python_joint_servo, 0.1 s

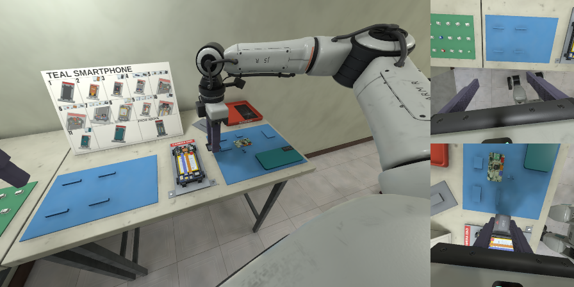R joints 113 42 -107 98 -74 87 -27, 471 -210 72, -1 0 -100, -98 18 1, 40. L joints -34 136 54 100 127 -92 44, 418 249 208, 0 0 -100, 0 -100 0, 128. Torso joints 292. Head -28 42. Camera 143 -40 407, 65 -35 -67, -48 -88 0
right.servo_j([1.968, 0.738, -1.871, 1.710, -1.283, 1.514, -0.469])
right.gripper.move(0.040)
left.servo_j([-0.599, 2.373, 0.951, 1.740, 2.224, -1.609, 0.769])
left.gripper.move(0.128)
torso.move(0.292)
head.move(-0.497, 0.733)

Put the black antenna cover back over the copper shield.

right.servo_j([1.932, 0.609, -1.851, 1.572, -1.277, 1.505, -0.476])
right.gripper.move(0.038)
left.servo_j([-0.599, 2.372, 0.951, 1.739, 2.225, -1.609, 0.768])
